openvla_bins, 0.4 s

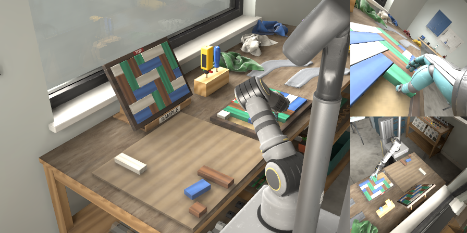R 435 -13 1767, 9 63 77, 58 -66 47, 51, tips 13 7 105, 18 71 106, 4 72 105. Base. Camera 959, -3 -85 -52

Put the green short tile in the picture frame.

125 113 115 128 128 128 159 127 129 128 127 129 128 128 128 128 128 128 128
